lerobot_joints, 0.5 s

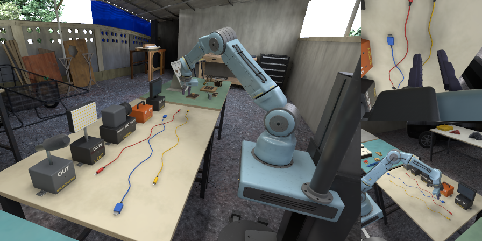R joints 19 44 -25 81 -1 55 4, 570 -370 172, 9 -21 -97, -90 -44 1, 25. Torso joints 531. Base. Camera 242 806 508, 26 -88 -40, -95 -30 5
{"j1.pos": 19.3, "j2.pos": 43.8, "j3.pos": -24.9, "j4.pos": 80.7, "j5.pos": -0.6, "j6.pos": 55.3, "j7.pos": 4.1, "grip.pos": 34, "t1.pos": 530.7, "forward.pos": 0.0, "left.pos": 0.0, "turn_left.pos": 0.0}

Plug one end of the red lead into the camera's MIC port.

{"j1.pos": 19.5, "j2.pos": 60.5, "j3.pos": -32.9, "j4.pos": 61.7, "j5.pos": 1.6, "j6.pos": 60.6, "j7.pos": 23.8, "grip.pos": 34, "t1.pos": 530.7, "forward.pos": 0.0, "left.pos": 0.0, "turn_left.pos": 0.0}
